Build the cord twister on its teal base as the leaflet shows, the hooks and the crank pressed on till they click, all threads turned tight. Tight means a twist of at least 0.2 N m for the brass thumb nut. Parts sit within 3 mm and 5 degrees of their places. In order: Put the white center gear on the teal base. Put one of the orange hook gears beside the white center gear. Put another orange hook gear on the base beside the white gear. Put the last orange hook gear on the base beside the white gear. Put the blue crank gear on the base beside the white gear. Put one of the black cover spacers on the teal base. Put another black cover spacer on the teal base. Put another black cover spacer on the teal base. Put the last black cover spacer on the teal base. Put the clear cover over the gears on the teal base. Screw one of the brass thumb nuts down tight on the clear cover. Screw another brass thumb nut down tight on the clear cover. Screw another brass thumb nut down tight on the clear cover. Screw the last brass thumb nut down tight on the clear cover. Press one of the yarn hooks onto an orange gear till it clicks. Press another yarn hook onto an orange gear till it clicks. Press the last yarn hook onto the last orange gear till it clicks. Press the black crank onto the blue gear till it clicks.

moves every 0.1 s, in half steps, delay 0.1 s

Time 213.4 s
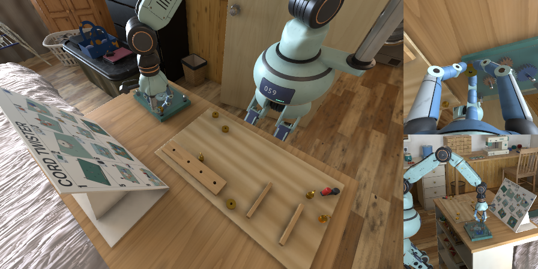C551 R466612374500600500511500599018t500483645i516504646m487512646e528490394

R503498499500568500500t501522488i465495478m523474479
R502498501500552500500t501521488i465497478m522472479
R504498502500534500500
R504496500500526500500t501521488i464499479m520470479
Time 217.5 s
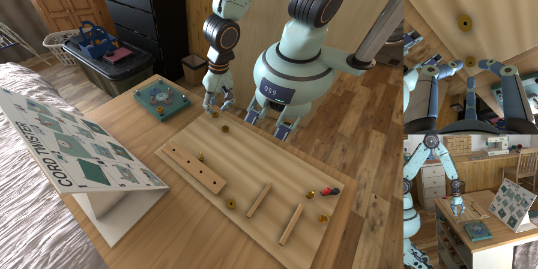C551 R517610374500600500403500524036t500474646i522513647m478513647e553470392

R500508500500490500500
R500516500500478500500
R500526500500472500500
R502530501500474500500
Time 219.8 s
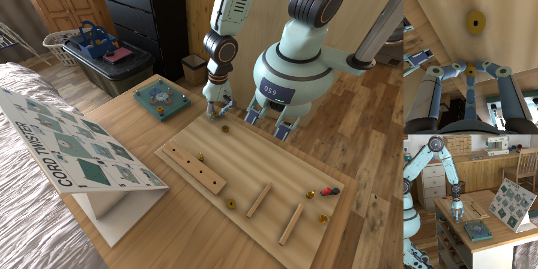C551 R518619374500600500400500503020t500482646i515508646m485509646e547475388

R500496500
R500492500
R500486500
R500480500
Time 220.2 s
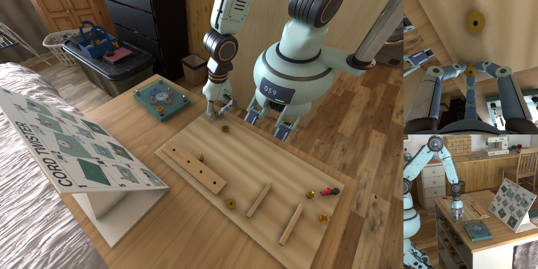C551 R518618374500600500400500504019t500482646i515508646m485509646e547475389

R502472501
R499468502500498500500
R497466501500486500500
R496464505500472500500
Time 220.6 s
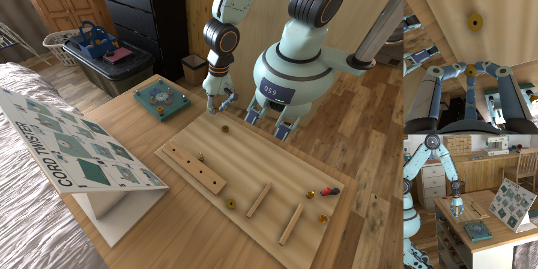C551 R517611374499600500400499499019t500482646i515508646m485509646e552470392

R489464508500458500500
R483468512500448500500i483493491
R478474514503442499500
R474480517503438499500
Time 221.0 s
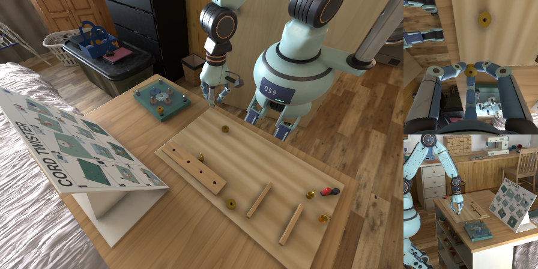C551 R515605376500600499405499468019t500482646i515508646m485509646e555467395

R473486520500436500500
R470488521500436500500
R470492521502436501500
R467496522502434501500
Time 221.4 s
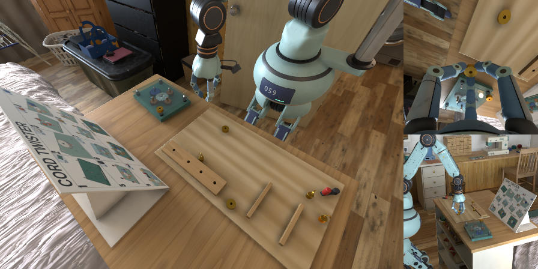C551 R508601381500600500436500424019t500482646i515508646m485509646e554467399

R468498520500436500500
R469498523500436500500
R467498522502434501500
R470500521502434501500
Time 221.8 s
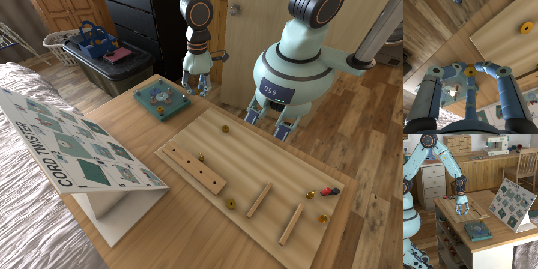C551 R500601385500600500480500402019t500482646i515508646m485509646e550468400

R470502521502436501500
R467504522501436503500
R467504522499436502500
R470506521500436500500
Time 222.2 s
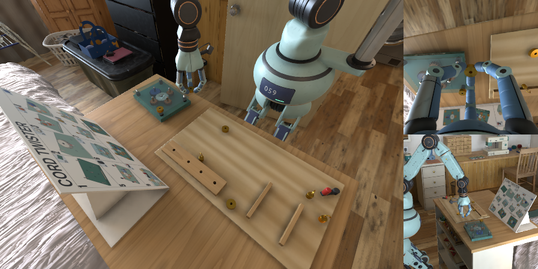C551 R494602390500600500528500404019t500482646i515508646m485509646e546470402

R471508519502440501500
R474510517502444501500
R483514512502454501500
R489516508500466500500
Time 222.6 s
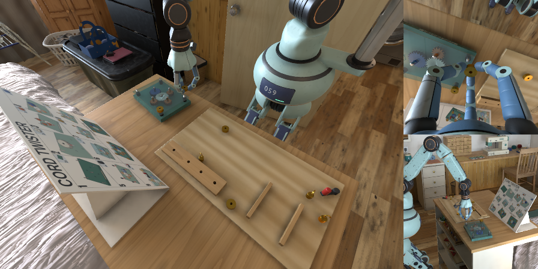C551 R488604394500600500565500424019t500482646i515508646m485509646e542473403

R496514505500482500500
R499508502
R501504498
hold
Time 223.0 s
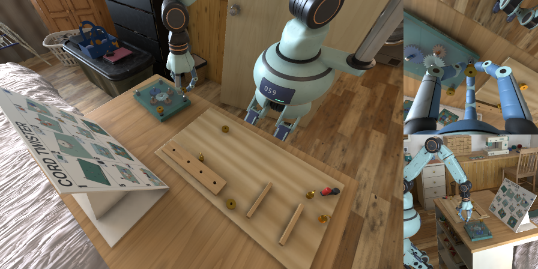C551 R488606394500600500571500429019t500482646i515508646m485509646e540474403

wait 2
R500502500
R501506503
R501508503
R500508500
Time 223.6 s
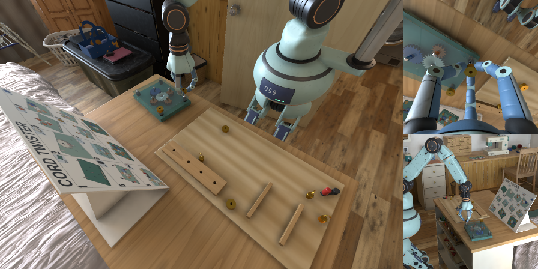C551 R488607394500600500571500429019t500482646i515508646m485509646e540475403

R500508500
R500510500
R500510500
R500508500
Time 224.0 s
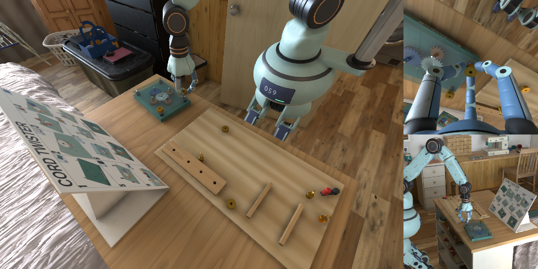C551 R488609394500600500570500429019t500482646i515508646m485509646e538476402

R500508500
R500508500
R500508500
R500510500
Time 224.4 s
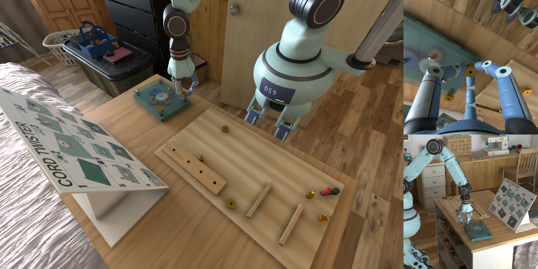C551 R488611394500600500570500429019t500482646i515508646m484509646e537477402

R500508500
R500500500
Ri484493492m517490490
hold
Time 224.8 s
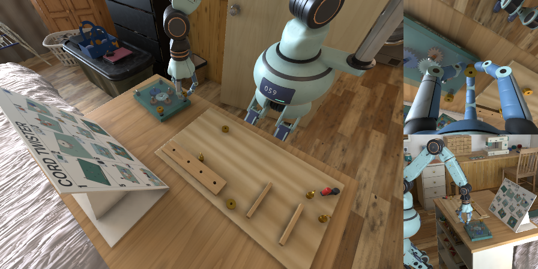C551 R488611394500600500570500429019t500482646i515508646m485509646e537477402

hold
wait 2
R500500500500546500500
R500500500500594500500t500511495i485495493m515490491
R500502500500612500500t500510496i486496494m513491493
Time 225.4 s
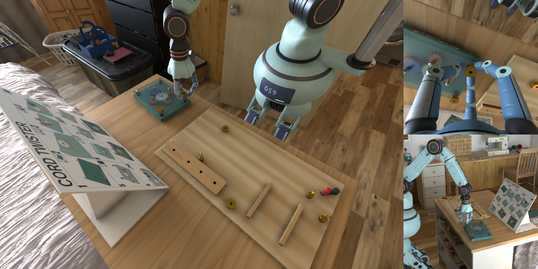C551 R488611394500600500551500414019t500482646i515508646m485509646e537477402

R500502500498612499500t500509496i487496494m512491493
R498500499498614499500i488497495
R498500499500616500500t500508496m512492494
R498502499500614500500m511492494
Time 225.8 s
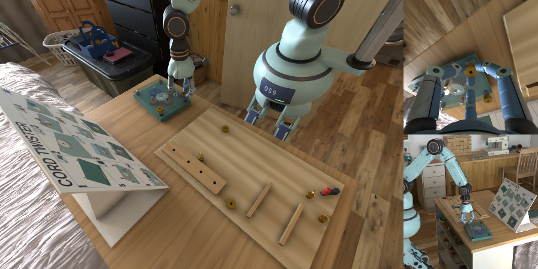C551 R488611394500600500459500409019t500482646i515509646m485509646e537477402

R497502501500614500500i489497495
R497500501500612500500t500508497
R497500501499612502500
R499500502497614501500
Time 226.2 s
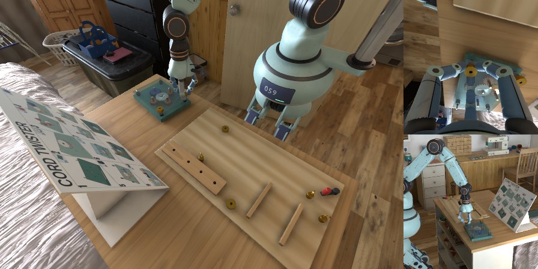C551 R487611394500600500404500471020t500481646i515509646m485509646e537477402

R499500502498614499500i489497496m510493495
R499502502500614500500
R499502502500614500500
R498500504498612499500
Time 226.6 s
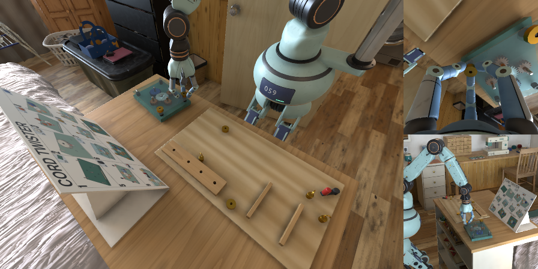C551 R487611394500600500416500554020t500482646i515509646m484509646e537477402

R498500504498612499500
R501502503500614500500
R501502503500614500500
R501500503500614500500
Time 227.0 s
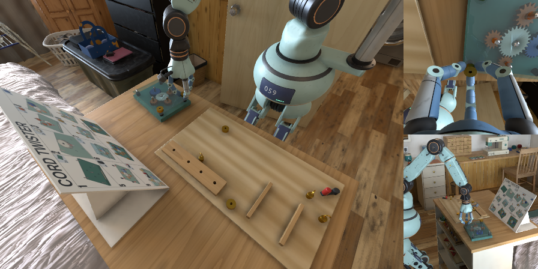C551 R487611394500600500486500599020t500481646i515508646m484508646e537477402

R501500503500614500500
R502502501500612500500
R502502501500614500500t500507497i493499497m508495496
R502500501500616500500t500502499i497500499m503498499
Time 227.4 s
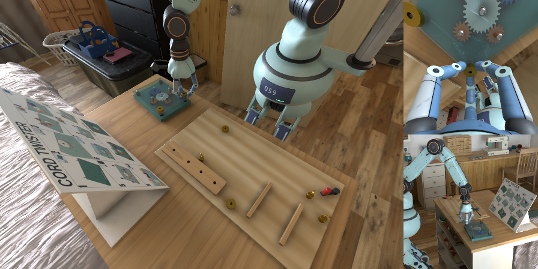C551 R487611394500600500557500582020t500481646i515508646m484508646e537477402

R502500501498606499500t500499500i501501500m499500500
R502502501498566499500t500497500i503502500m497501500
Rt500496500i503502500m497502500
hold
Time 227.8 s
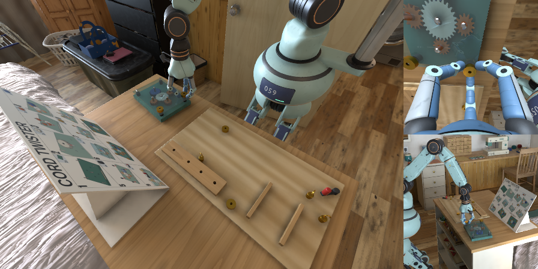C551 R488611395500600500594500533026t500478646i518510646m482510646e537477402

Rt500499500i503502500m498501500
R498498499500492500500m499501500
R498498499502450501500m499501500
R500500500502406501500t500499500
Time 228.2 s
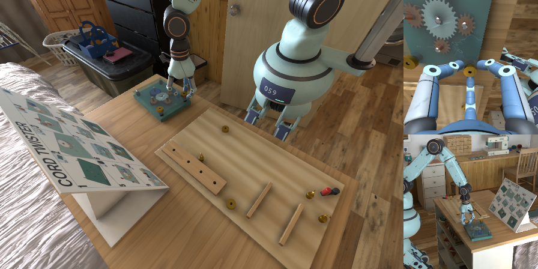C551 R488611394500600500588500548030t500477646i520511646m480511646e537477402

R500502500500388500500
R500500500500382500500
R500500500502382501500
R500500500502382501500
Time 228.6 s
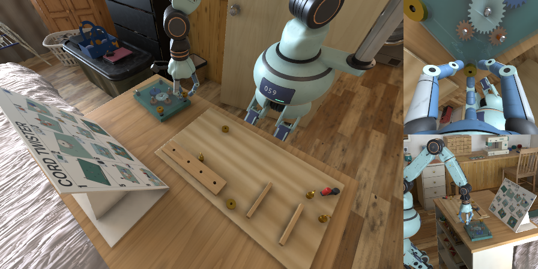C551 R488611394500600500530500595031t500476646i521511646m480511646e537477402

R500500500500382500500
R499500502500382500500
R499500502500382500500
R500500500503382499500
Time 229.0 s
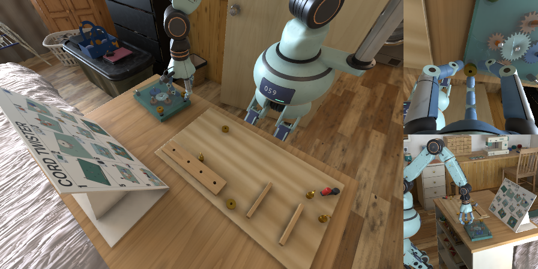C551 R488611395500600500445500583031t500476646i521511646m479511646e537477402

R501500498502382501500
R501500498500384500500
R500500500500382500500
R497500501500382500500
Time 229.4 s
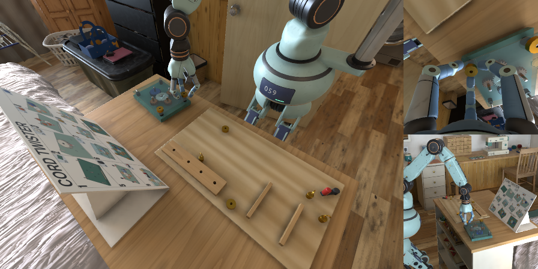C551 R488611394500600500400500498031t500476646i521511646m479511646e537477402

R499500502502382501500
R500500500502382501500
R501500498503382499500
R500500500503380499500
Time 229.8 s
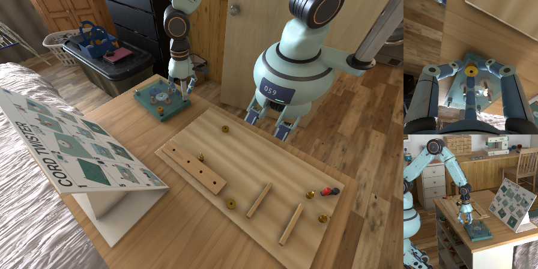C551 R487611394500600500430500428031t500476646i521511646m479511646e537477402

R500500500500382500500
R500500500500382500500
R500500500500382500500
R498500499502384501500
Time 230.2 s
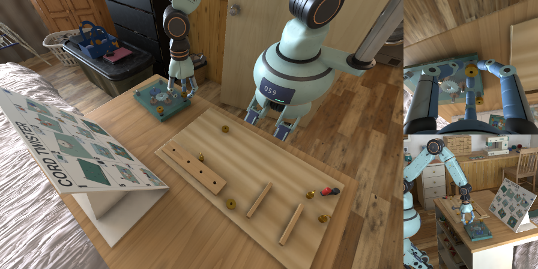C551 R488611394500600500523500403031t500476646i521511646m479511646e537477402

R498500499502382501500
R500500500500380500500t500505500i496498500m504498500
R500500500500380500500
R500500500502390501500t500505500i496498500m504498500
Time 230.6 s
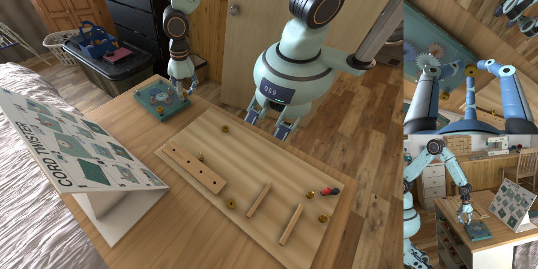C551 R487611394500600500591500458025t500479647i518510646m482510647e537477402

R500500500502434501500t500505500i496498500m504498500
R500500500500476500500t500505500i496498500m501500500
Rt500501499i498499499m503499499
Rt500504497i494496496m508497496
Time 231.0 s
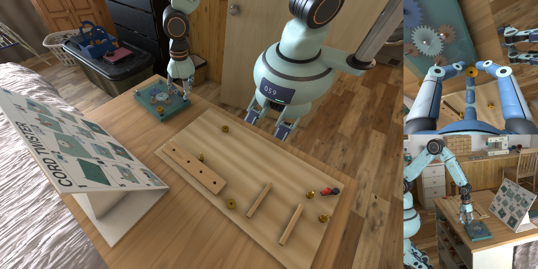C551 R487611394500600500599500487022t500482647i516510647m482509647e537477402

R502502501500508500500t500505497i493495496m510495496
R502500501500550500500m509496496
R502500501500594500500
R502500501498614499500t500506497i492496496m509495495
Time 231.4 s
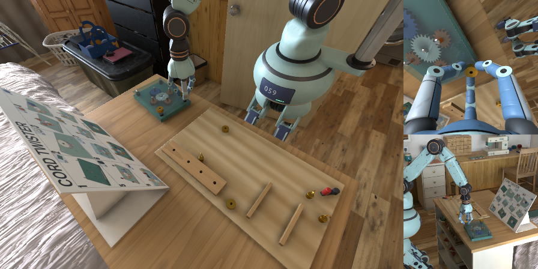C551 R487611394500600500588500452020t500482646i516508646m484509646e537477402

R502500501498618499500t500507497i490496496m510494495
R502500501500620500500t500508497i489496495m511494495
R502498501500616500500
R500498500500618500500
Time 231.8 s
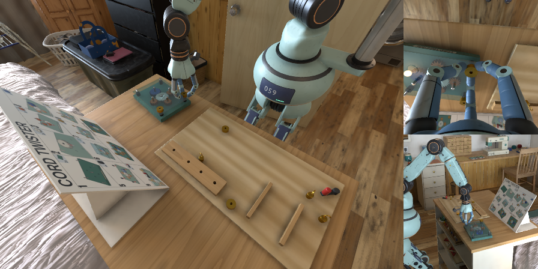C551 R488611394500600500518500402020t500483646i516508646m484509646e537477402

R500500500498618499500m511493494
R501500498498618499500
R501498498500618500500
R501498498500618500500
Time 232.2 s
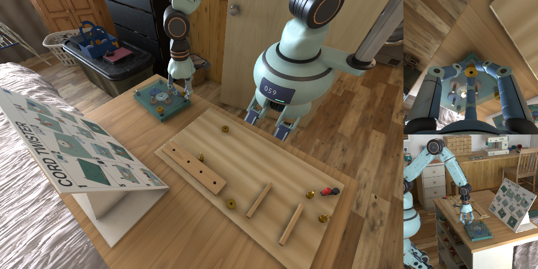C551 R488611394500600500434500425020t500483646i516508646m484509646e537477402

R500500500498618499500
R500500500498620499500
R498498499500618500500
R498498499499616502500
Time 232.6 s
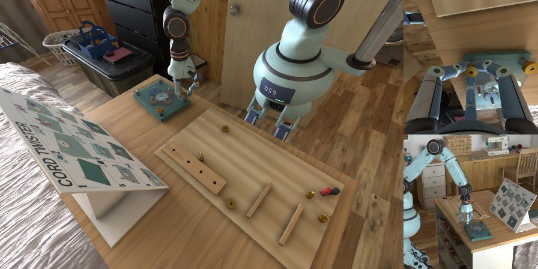C551 R488611394501600500400501493020t500483646i516508646m484509646e537477402

R498498499499618502500
R498498499500620500500
R498500499500618500500t500508496i489496495m510493495
R500498500499618502500
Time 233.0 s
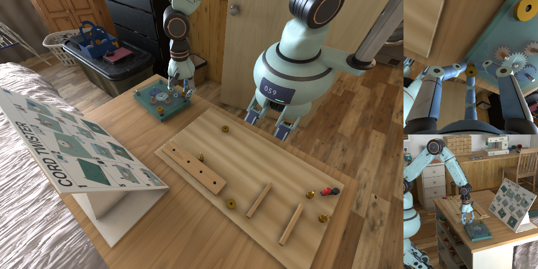C551 R488611394500600500432500573020t500482646i516508646m484509646e537477402

R499498502497620501500
R499498502498618499500
R499498502500618500500
R499498502500618500500
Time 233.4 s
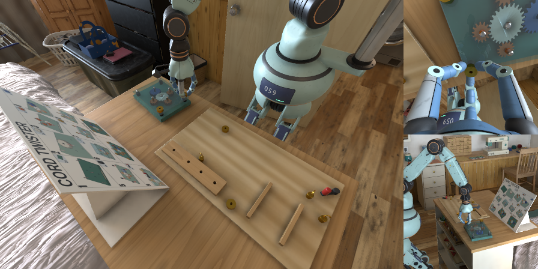C551 R487611394500600500515500599020t500482646i516508646m484508646e537477402

R499498502500618500500t500506497i492497496m508496496
R499498502500618500500t500502499i497499499m503499499
R500498500500610500500t500499500i501501500m499500500
R500498500500568500500t500497500i503502500m497501500
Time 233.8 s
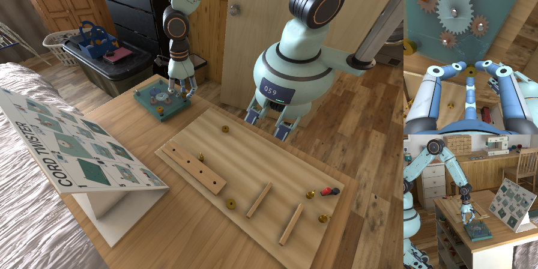C551 R487611394500600500591500542022t500481646i516508646m483510647e537477402

R500500500500524500500t500496500i504502500m497501500
hold
Rt500498500i502501500m498501500
R502500501500492500500t500499500i501501500m499501500
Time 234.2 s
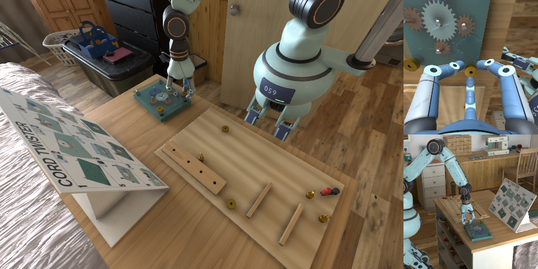C551 R487611394500600500595500532029t500477646i520510646m480510647e537477402

R502500501500450500500t500499500
R500500500500406500500i500501500m500501500
R500500500500386500500
R500500500500382500500
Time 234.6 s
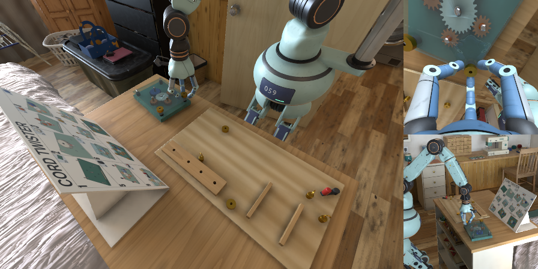C551 R487611394500600500561500579031t500477646i520511646m480512647e537477402

R500500500500382500500
R500500500502382501500
R500500500502380501500
R500500500500380500500
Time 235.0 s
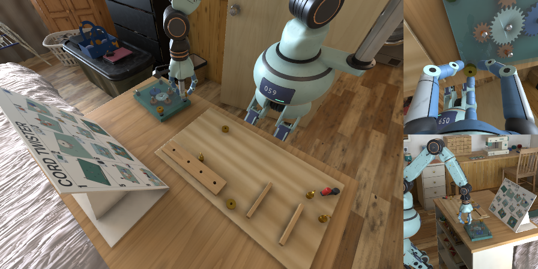C551 R487611394500600500476500597031t500477646i520512646m480512647e537477402

R500500500500382500500
R500500500500382500500
R500500500500380500500
R500500500502382501500
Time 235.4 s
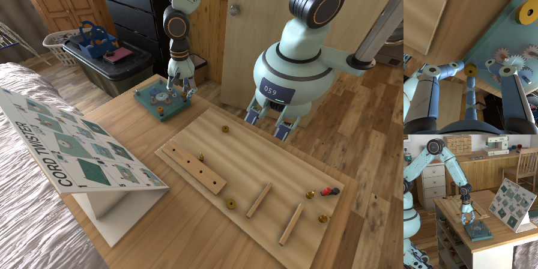C551 R487611394500600500409500541031t500477646i520512646m480512647e537477402

R500500500502382501500
R500500500501382498500
R500500500501382498500
R500500500500384500500
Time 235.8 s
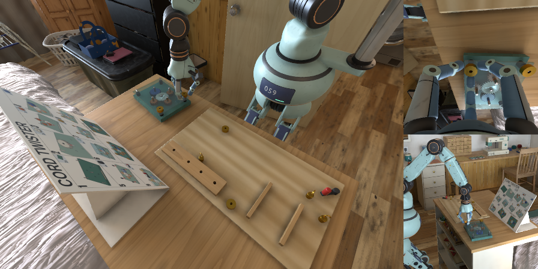C551 R487611394500600500411500455031t500477646i520512646m480512647e537477402

R500500500500382500500
R500500500502380501500
R500500500502382501500
R500500500500382500500
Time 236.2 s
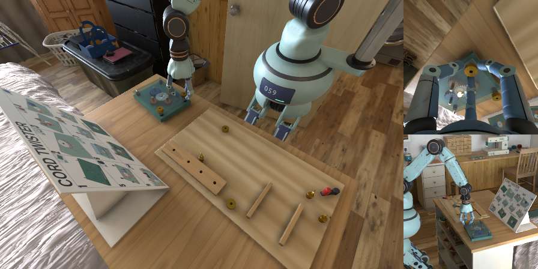C551 R487611394500600500469500405031t500477646i520512646m480512647e537477402

R500500500500382500500
R500500500500382500500
R500500500502382501500
R500500500502382501500t500504500i496498500m505497499
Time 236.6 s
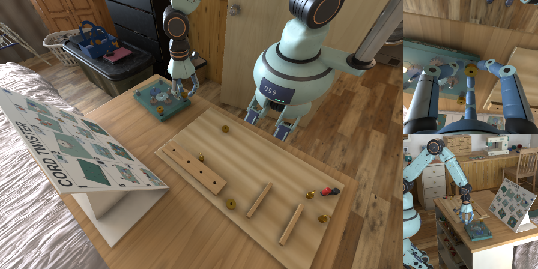C551 R487611394500600500555500417031t500477646i520512646m480512647e537477402

R500500500500382500500m505497499
R500500500500390500500t500504500m505498500
R500500500500434500500t500504500i496498500m504498500
R502500501500474500500t500504500i496498500m500501500
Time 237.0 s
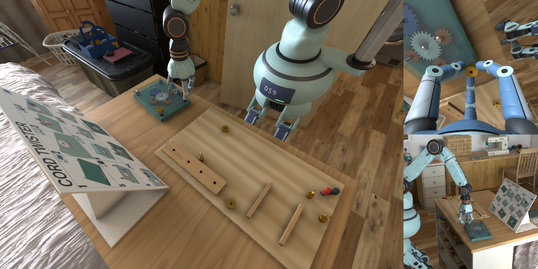C551 R487611394500600500599500483023t500481646i517510646m483509647e537477402

Rt500501500i499499500m503499499
Rt500504498i495496497m508497497
R500500500500510500500t500506497i493495496m511495495
R500500500500550500500t500507497i493495496
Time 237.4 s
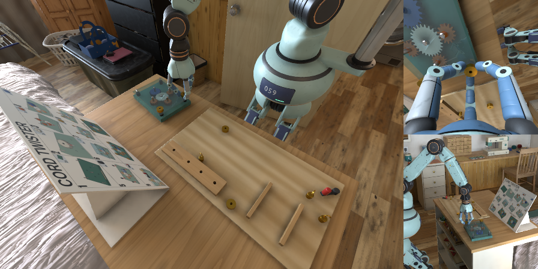C551 R487611394500600500599500487021t500481647i515509646m483509647e537477402

R500500500500594500500t500505497i494496496m509496496
R500500500500614500500t500506497i493496496
R502500501500618500500i491496496m509495496
R502498501498618499500t500507497i490496495m510494495
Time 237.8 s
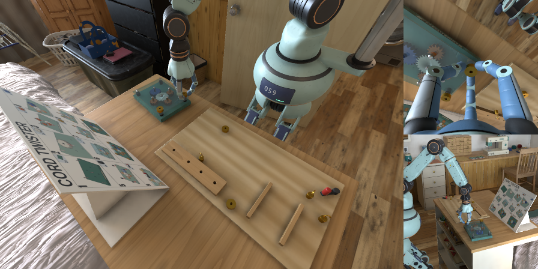C551 R487611394500600500559500420020t500482646i516509646m484509647e537477402

R500498500498620499500t500508497i489495495m511493495
R500498500500620500500
R500498500500618500500
R500500500498618499500
